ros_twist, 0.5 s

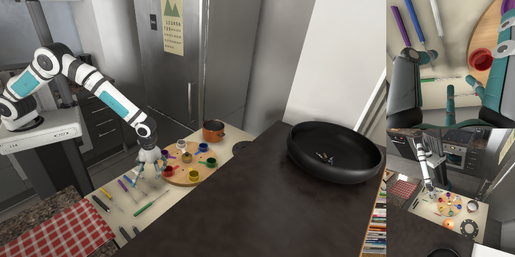R 446 468 95, 0 0 -100, 70 72 0, 77, tips 0 -53 147, 113 -36 129, 26 35 147, -25 34 146, -113 -36 129. Base. Camera 1165 297 809, -73 40 -55, 47 88 0

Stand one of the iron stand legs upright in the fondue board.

twist: {linear: {x: 0.124, y: -0.093, z: -0.010}, angular: {x: 0.01, y: -0.02, z: -1.35}}
gripper: {position: 0.045}
thumb: {thumb_x: 0.000, thumb_y: 0.035, thumb_z: 0.000}
index: {index_x: 0.000, index_y: 0.000, index_z: 0.000}
middle: {middle_x: -0.012, middle_y: -0.015, middle_z: 0.000}
ring: {ring_x: 0.012, ring_y: -0.016, ring_z: 0.000}
little: {little_x: 0.000, little_y: 0.000, little_z: 0.000}
cmd_vel: {linear: {x: 0.000, y: 0.000}, angular: {z: 0.000}}
